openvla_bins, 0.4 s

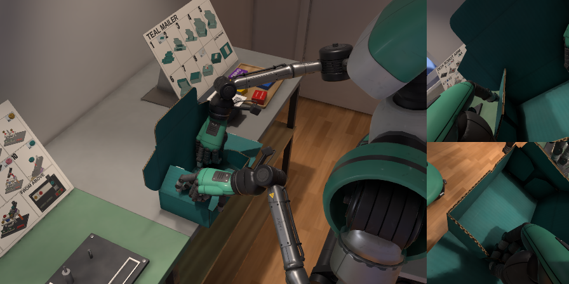R 15 43 1298, 9 57 82, -45 76 -47, 0, tips 17 44 124, 22 56 120, 3 58 116, -14 107 121, -27 89 109. L -32 139 1094, -37 62 70, 88 48 3, 96, tips 14 12 123, 22 -96 127, 7 -104 125, -9 -40 67, -21 -39 60. Base. Camera 1635, -1 -77 -64

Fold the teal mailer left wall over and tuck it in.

128 128 128 128 128 128 0 128 128 128 128 128 128 128 128 128 128 128 128 128 128 128 129 127 136 109 158 149 254 129 128 128 129 124 127 128 128 128 128 128 128 128 128 128 128 128 128
